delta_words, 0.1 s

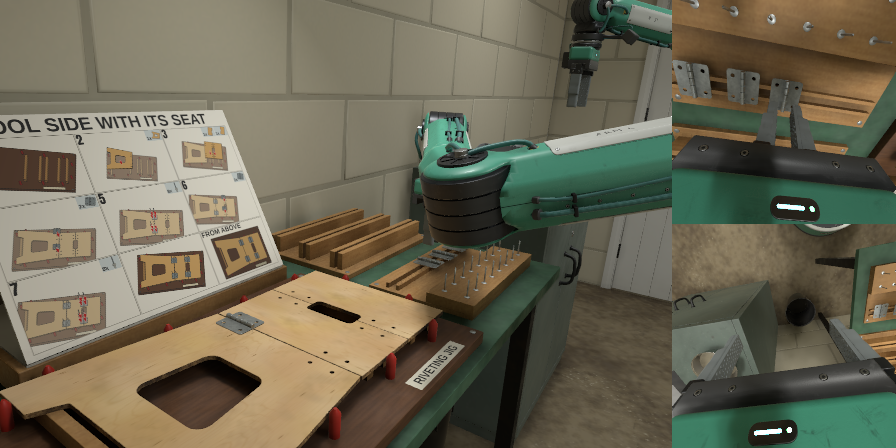R 581 18 1206, 0 100 0, -59 0 -81, 110. L 201 284 924, -2 100 0, -60 -1 -80, 16. Base. Camera 338, 1 27 96, 100 -4 0

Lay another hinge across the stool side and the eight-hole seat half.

R right 0 tipaway 0 L left 1 down 19 tipright 2 B500500500
